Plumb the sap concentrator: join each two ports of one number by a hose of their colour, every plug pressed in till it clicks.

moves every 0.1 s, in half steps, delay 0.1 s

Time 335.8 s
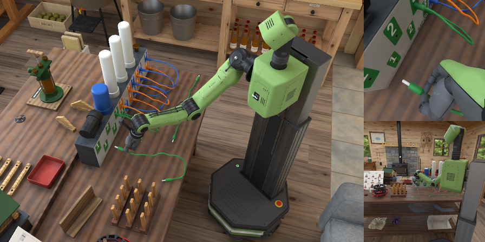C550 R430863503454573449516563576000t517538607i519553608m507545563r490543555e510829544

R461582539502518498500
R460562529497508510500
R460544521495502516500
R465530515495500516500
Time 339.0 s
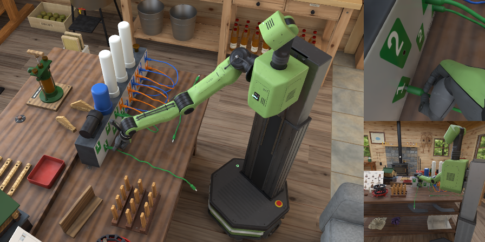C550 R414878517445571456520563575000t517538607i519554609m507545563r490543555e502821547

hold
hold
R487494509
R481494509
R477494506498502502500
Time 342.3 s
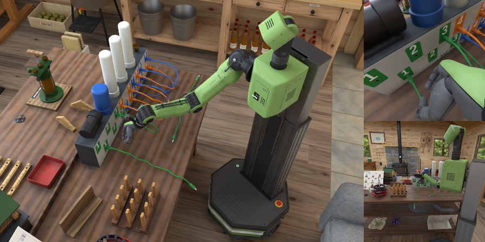C550 R430858517467577445458540582009t518530606i518564607m507544574r490540566e514836563

R581484510528452506500
R585486513524458504500
R581488514520466504500
R552494508512480501500
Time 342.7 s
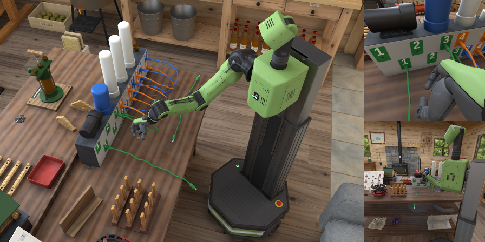C550 R449855520482586453429522567009t518530606i518564607m507544574r490540566e524842573

R520500502
hold
hold
hold
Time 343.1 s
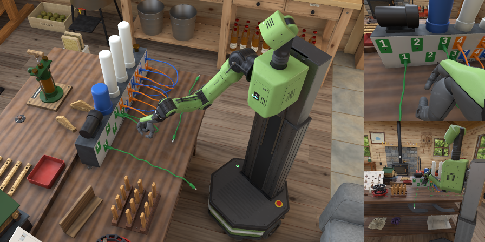C550 R453854521484588455425519564009t518530606i518564607m507544574r490540566e526843574

hold
R500498498 B498500504
B492500518
R502500496 B484499538
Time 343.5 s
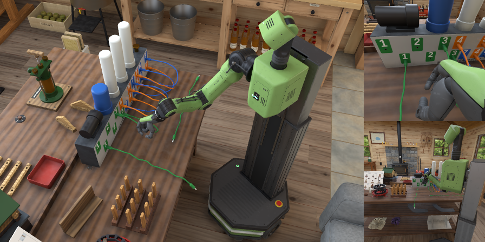C550 R454854520485588455425520563009t518530606i518564607m507544574r490540566e526843573

R504498498500498500500 B477499554
B475499560
B476499555
B482499543
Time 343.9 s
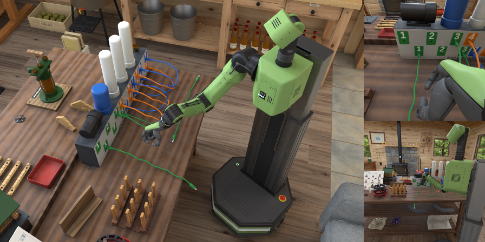C550 R466854504491588453416519551009t518530606i518564607m507544574r490540566e529843567

B491500522
R498502499
hold
R498502499
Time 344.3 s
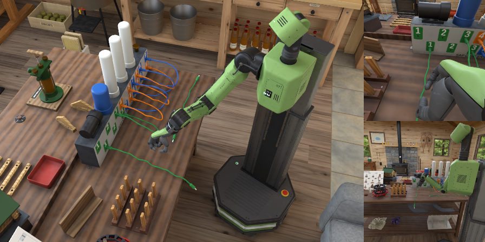C550 R471854498494588452413519546009t518530606i518564607m507544574r490540566e530843565

hold
hold
hold
hold
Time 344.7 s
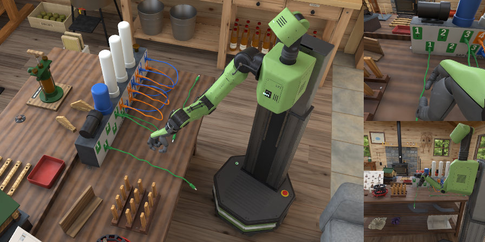C550 R470854499494588453414519547009t518530606i518564607m507544574r490540566e530843565

R508504494507482504500
R517506486514462508500
R522508483519450512500
R522506483521450514500
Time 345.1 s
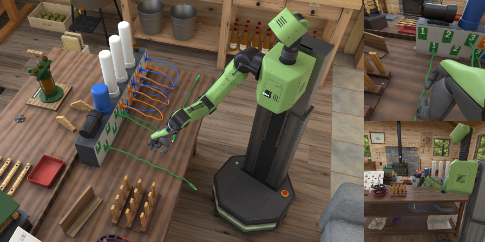C550 R473855497498591458406513533009t518530606i518564607m507544574r490540566e532844566

R519508485520450516500
R520508483520450516500
R520508483520450516500
R520508483520450518500
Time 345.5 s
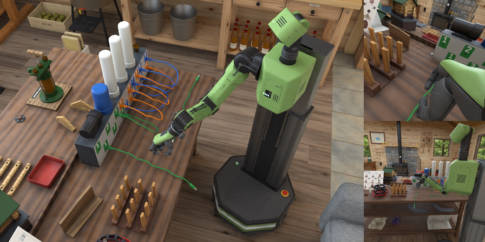C550 R476857495501595470400502503009t518530606i518564607m507544574r490540566e535845566

R522512483521450521500
R522512483521452521500
R522512483521452521500
R522512481520452523500
